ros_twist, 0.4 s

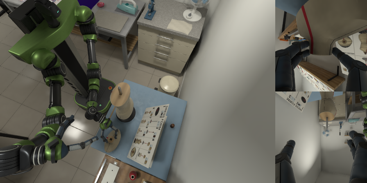R 554 -486 1328, 23 85 -47, -97 22 -9, 126, tips 0 -73 146, 12 72 147, -12 71 147. L 591 -459 872, 59 -63 -50, 73 68 0, 50, tips 0 34 145, 12 -35 146, -12 -32 146. Base. Camera 804 -492 1921, -16 39 -91, 92 39 1

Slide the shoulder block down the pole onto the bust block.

right_twist: {linear: {x: 0.000, y: 0.001, z: 0.000}, angular: {x: 0.00, y: 0.00, z: 0.00}}
right_gripper: {position: 0.126}
right_thumb: {thumb_x: 0.000, thumb_y: 0.000, thumb_z: 0.000}
right_index: {index_x: 0.000, index_y: 0.000, index_z: 0.000}
right_middle: {middle_x: 0.000, middle_y: 0.000, middle_z: 0.000}
left_twist: {linear: {x: 0.031, y: 0.017, z: 0.262}, angular: {x: 0.00, y: -0.02, z: 0.09}}
left_gripper: {position: 0.036}
left_thumb: {thumb_x: 0.000, thumb_y: 0.000, thumb_z: 0.000}
left_index: {index_x: 0.000, index_y: 0.000, index_z: 0.000}
left_middle: {middle_x: 0.000, middle_y: 0.000, middle_z: 0.000}
cmd_vel: {linear: {x: 0.000, y: 0.000}, angular: {z: 0.000}}
